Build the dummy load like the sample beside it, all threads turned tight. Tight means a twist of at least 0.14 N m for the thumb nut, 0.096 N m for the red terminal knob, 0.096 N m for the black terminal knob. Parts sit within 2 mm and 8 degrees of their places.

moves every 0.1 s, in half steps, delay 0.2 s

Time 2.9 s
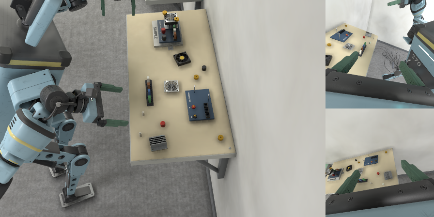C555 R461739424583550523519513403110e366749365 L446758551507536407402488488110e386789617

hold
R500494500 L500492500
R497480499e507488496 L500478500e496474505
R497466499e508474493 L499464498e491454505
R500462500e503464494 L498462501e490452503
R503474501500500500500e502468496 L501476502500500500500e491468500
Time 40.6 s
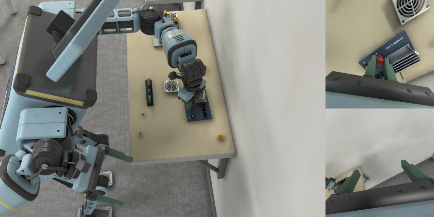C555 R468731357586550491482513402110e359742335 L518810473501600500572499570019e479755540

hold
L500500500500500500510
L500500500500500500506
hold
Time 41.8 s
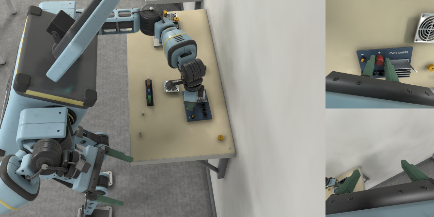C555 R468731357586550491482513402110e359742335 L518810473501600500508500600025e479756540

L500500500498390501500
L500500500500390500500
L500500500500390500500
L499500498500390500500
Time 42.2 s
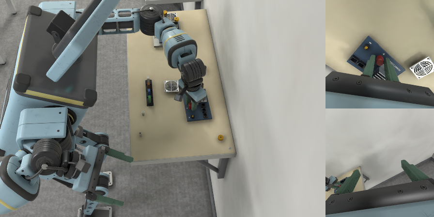C555 R468731357586550491482513402110e359742335 L518810473501600500431501573025e479755540

L500500500500390500500
L500500500500390500500
L500500500500390500500
L500500500500390500500
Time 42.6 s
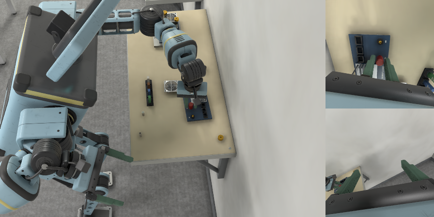C555 R468731357586550491482513402110e359742335 L518810473501600500400501498025e479756540

L500500500500390500500
L500500500500390500500
L500500500500390500500
L500500500500390500500
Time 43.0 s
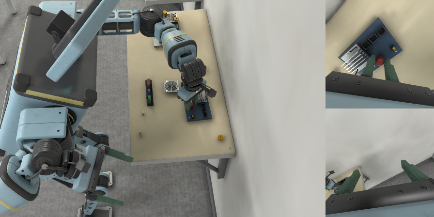C555 R468731357586550491482513402110e359742335 L518810473501600499435500424025e479757540

L500500500501390502500e500498500
L500500500501390502500
L500500500502390499500
L500500500500414500500
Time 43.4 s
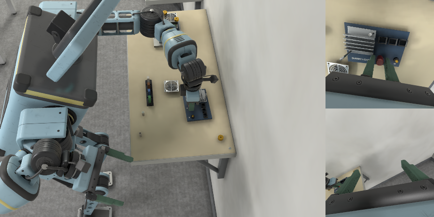C555 R468731357586550491482513402110e359742335 L518810473501600499513499401025e479758540

L500500500500460500500
L501500502500490500500
hold
L500500500500500500475
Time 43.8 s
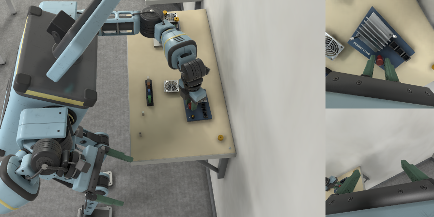C555 R468731357586550491482513402110e359742335 L518810473501600499559499419025e479759540

hold
hold
hold
L500500500500526500500
L500500500500570500500
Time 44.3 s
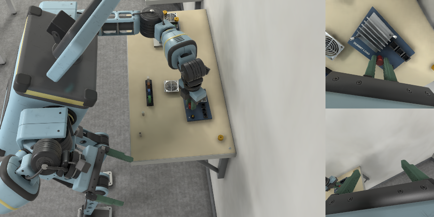C555 R468731357586550491482513402110e359742335 L518810473501600499559499419019e479759540

L500500500500600500500
L500500500500608500500
L500500500500610500500
L500500500500610500500
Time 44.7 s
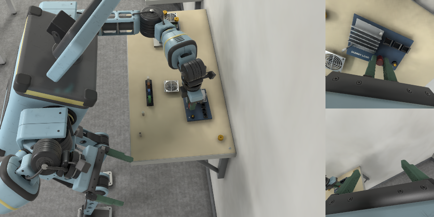C555 R468731357586550491482513402110e359742335 L518810473501600500517499402019e479758540

L500500500500610500500
L500500500500610500500
L500500500500610500500
L500500500500610500500
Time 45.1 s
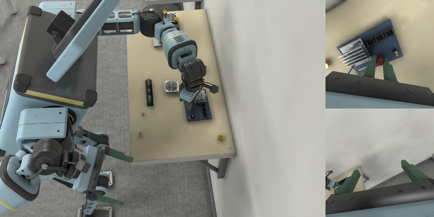C555 R468731357586550491482513402110e359742335 L518810473501600500439500421019e479757540

L500500500500610500500
L500500500498610501500
L500500500498610501500
L500500500500610500500
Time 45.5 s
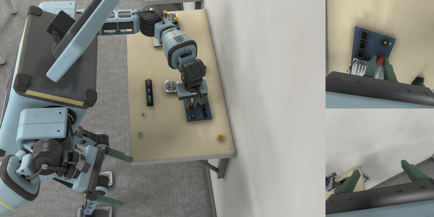C555 R468731357586550491482513402110e359742335 L518810473501600500400501493019e479756540

L500500500500610500500
L500500500500610500500
L500500500500610500500
L500500500498610501500
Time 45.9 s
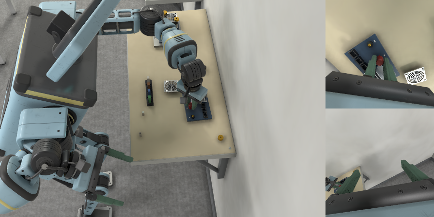C555 R468731357586550491482513402110e359742335 L518810473501600500428501569019e479756540

L500500500498612501500
L500500500500612500500
L500500500499610498500
L500500500500610500500
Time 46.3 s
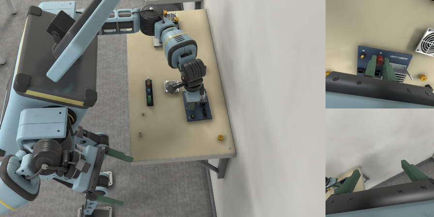C555 R468731357586550491482513402110e359742335 L518810473501600500503500600019e479756540

L500500500500584500500
L500500500500540500500
hold
hold
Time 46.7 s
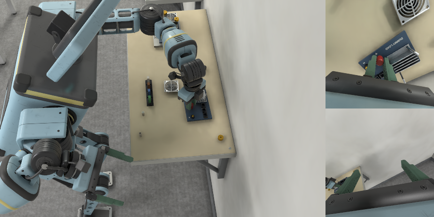C555 R468731357586550491482513402110e359742335 L518810473501600500571499570019e479755540

L500500500500500500510
L500500500500500500507
hold
hold
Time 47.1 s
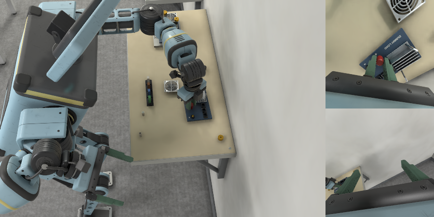C555 R468731357586550491482513402110e359742335 L518810473501600500575499567021e479755540

L500500500500492500500
L500500500500454500500
L500500500500412500500
L500500500500394500500e500496500
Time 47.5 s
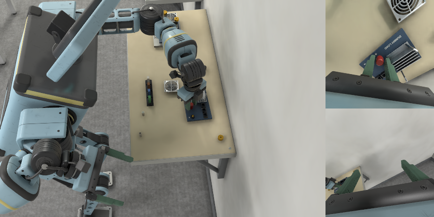C555 R468731357586550491482513402110e359742335 L518810473501600500573499568026e479755540

L500500500500390500500
L500500500500390500500
L500500500500390500500
L500500500500390500500
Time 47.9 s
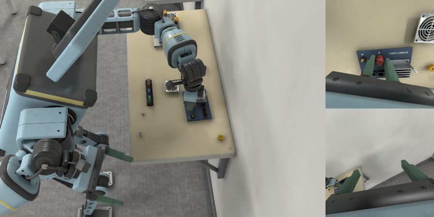C555 R468731357586550491482513402110e359742335 L518810473501600500508500600026e479755540

L500500500500390500500
L500500500500390500500
L500500500500390500500
L500500500500390500500
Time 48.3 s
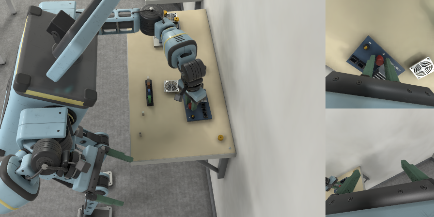C555 R468731357586550491482513402110e359742335 L518810473501600500431501573026e479756540

L500500500500390500500
L500500500500390500500
L500500500500390500500
L500500500500390500500
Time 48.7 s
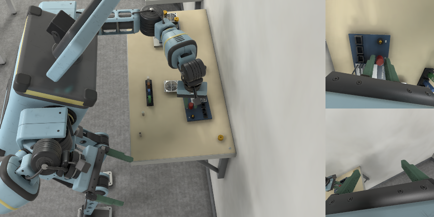C555 R468731357586550491482513402110e359742335 L518810473501600500401501487026e479757540

L500500500500390500500
L500500500500390500500
L500500500500390500500e502496496
L500500500501390502500
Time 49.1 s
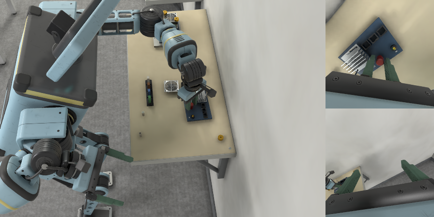C555 R468731357586550491482513402110e359742335 L518810473501600499435500424026e479758540

L500500500500390500500
L500500500500390500500
L500500500500398500500
L500500500500436500500
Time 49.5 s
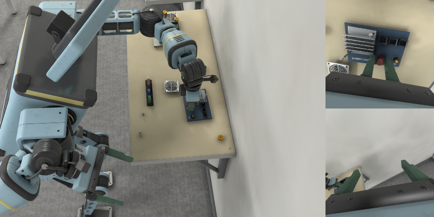C555 R468731357586550491482513402110e359742335 L518810473501600499513499401026e479758540

hold
hold
L500500500501500502474
hold
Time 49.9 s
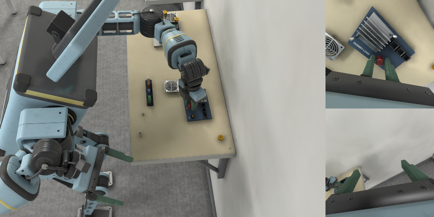C555 R468731357586550491482513402110e359742335 L518810473501600499558499419026e479759541

hold
hold
L500500500500508500500
L500500500500546500500
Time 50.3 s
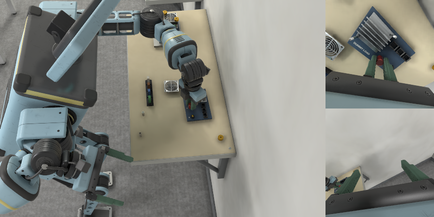C555 R468731357586550491482513402110e359742335 L518810473500600499559499419019e479759540

L500500500500588500500
L500500500499606498500
L500500500499610498500
L500500500500610500500
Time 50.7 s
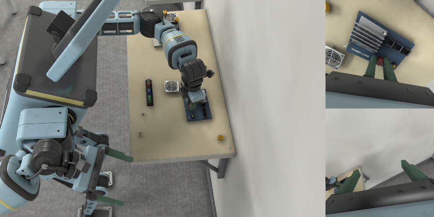C555 R468731357586550491482513402110e359742335 L518810473500600500517500402019e479758540

L500500500500610500500
L500500500500610500500
L500500500498610501500
L500500500498610501500
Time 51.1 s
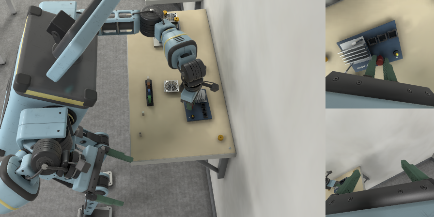C555 R468731357586550491482513402110e359742335 L518810473501600500447501415019e479757540

L500500500500610500500
L500500500500610500500
L500500500500610500500
L500500500500610500500
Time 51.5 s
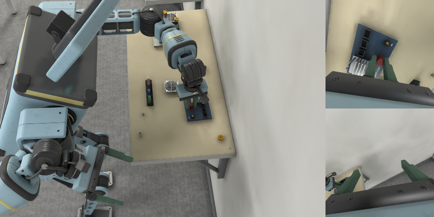C555 R468731357586550491482513402110e359742335 L518810473501600500402501482019e479757540

L500500500498610501500
L500500500498610501500
L500500500500610500500
L500500500500610500500
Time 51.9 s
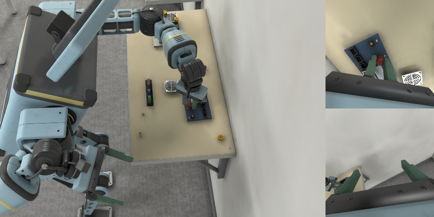C555 R468731357586550491482513402110e359742335 L518810473501600500428501569019e479756540

L500500500500612500500
L500500500500612500500
L500500500500610500500
L500500500500610500500
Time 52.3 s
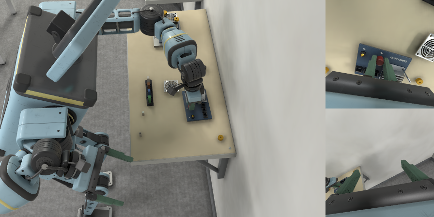C555 R468731357586550491482513402110e359742335 L518810473501600500493500600019e479756540

L500500500500602500500
L500500500500564500500
hold
hold
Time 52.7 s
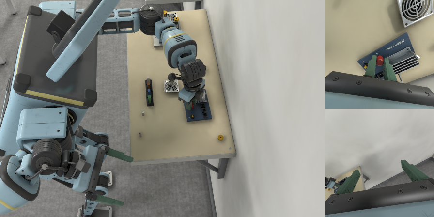C555 R468731357586550491482513402110e359742335 L518810473501600500568499574019e479755540

hold
L500500500500500500510
L500500500500500500507
hold
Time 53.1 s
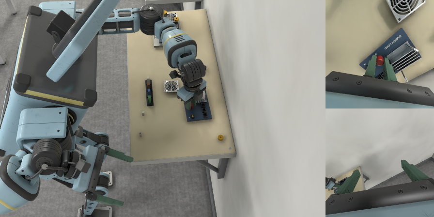C555 R468731357586550491482513402110e359742335 L518810473501600500575499567019e479755540

hold
L500500500500476500500
L500500500500434500500
L500500500500404500500
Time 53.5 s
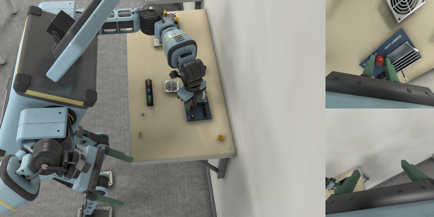C555 R468731357586550491482513402110e359742335 L518810473501600500575499567026e479755540

L500500500500394500500e500496500
L500500500500394500500
L502500499500394500500
L500500500500394500500
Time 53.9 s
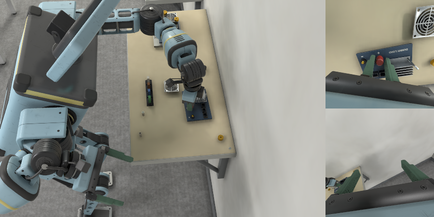C555 R468731357586550491482513402110e359742335 L518810473501600500520500598026e479755540

L500500500500394500500
L500500500500394500500
L500500500500394500500
L500500500500394500500
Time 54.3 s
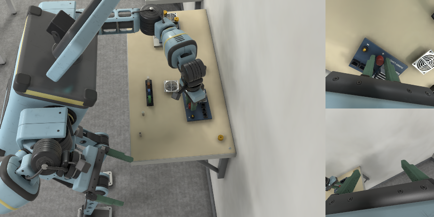C555 R468731357586550491482513402110e359742335 L518810473501600500444501583026e479755540

L500500500500394500500
L500500500500394500500
L500500500500394500500
L500500500500394500500
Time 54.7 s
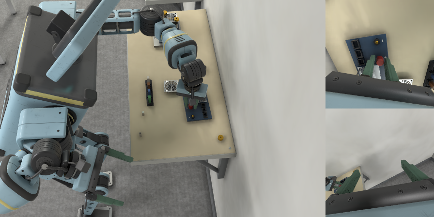C555 R468731357586550491482513402110e359742335 L518810473501600500401501516026e479756540

L500500500500394500500
L500500500502394499500
L500500500500394500500
L499500498500394500500e500498500
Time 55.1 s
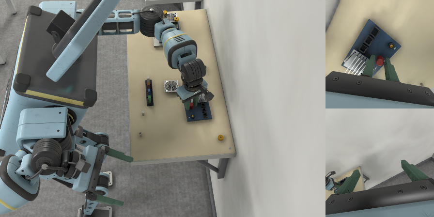C555 R468731357586550491482513402110e359742335 L518810473501600499420500440026e479757540

L500500500500394500500
L500500500500394500500
L500500500501394502500
L500500500500394500500
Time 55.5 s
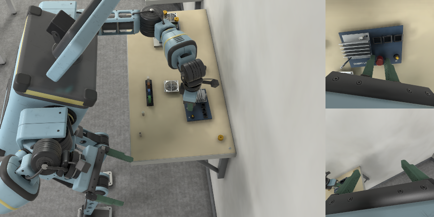C555 R468731357586550491482513402110e359742335 L518810473501600500488500401026e479758540

L500500500500394500500
L501500502500394500500
L500500500500394500500
L500500500501394502500
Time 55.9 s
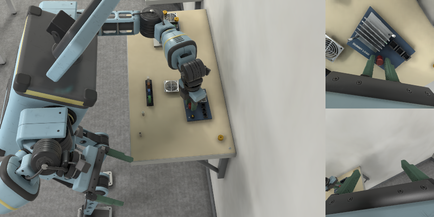C555 R468731357586550491482513402110e359742335 L518810473501600499564499423026e479759540

L500500500501394502500
L500500500500418500500
L500500500500460500500
hold
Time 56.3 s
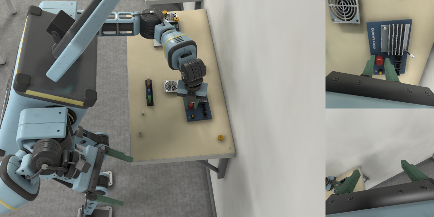C555 R468731357586550491482513402110e359742335 L518810473501600500600499493026e479760540

hold
L500500500500500500474
hold
hold
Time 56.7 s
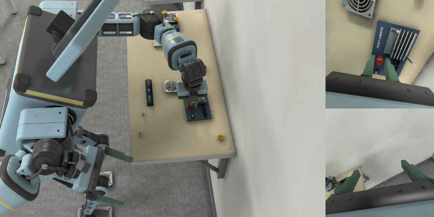C555 R468731357586550491482513402110e359742335 L518810473501600499599499510026e479761540

hold
L500500500500524500500
L500502500500564500500
L500502500500590500500
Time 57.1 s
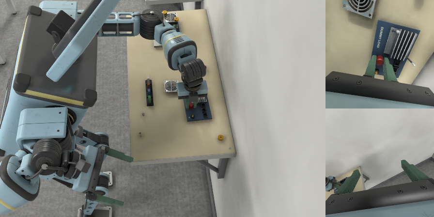C555 R468731357586550491482513402110e359742335 L518810473501600499600499508019e479761540

L500504500500596500500
L500504500499598498500
L500506500499598498500
L500506500500598500500
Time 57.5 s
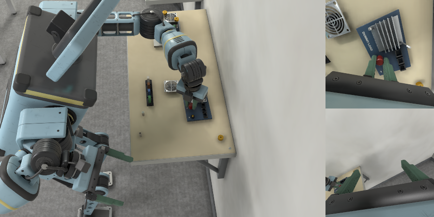C555 R468731357586550491482513402110e359742335 L518810473501600500584499445019e479760540

L500506500500600500500
L500506500500600500500
L500506500500598500500
L500506500500598500500
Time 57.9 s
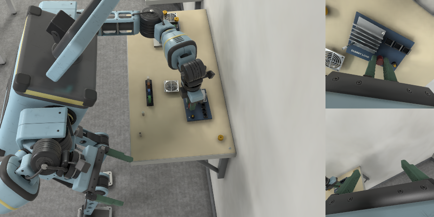C555 R468731357586550491482513402110e359742335 L518810473501600500523499403019e479759540

L500506500500598500500
L500506500500598500500
L500506500500600500500
L500506500500600500500
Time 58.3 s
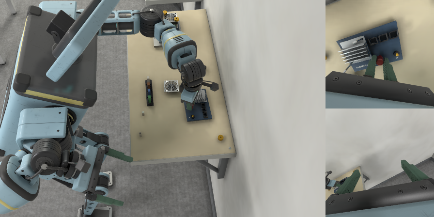C555 R468731357586550491482513402110e359742335 L518810473501600500451500413019e479758540

L500506500500598500500
L500506500500576500500
L500506500500538500500
hold
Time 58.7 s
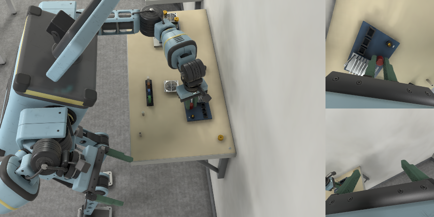C555 R468731357586550491482513402110e359742335 L518810473501600500406501467020e479757540

hold
L500506500501512502500
L500506500501522502500
L500506500500516500500
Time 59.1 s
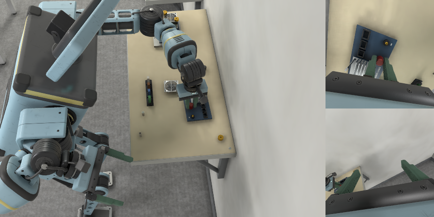C555 R468731357586550491482513402110e359742335 L518810473501600500403501477019e479757540

hold
hold
L500502500500500500510
L500500500500500500507
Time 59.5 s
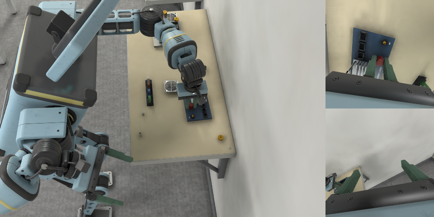C555 R468731357586550491482513402110e359742335 L518810473501600500401501487019e479757540

hold
L500498500
hold
hold
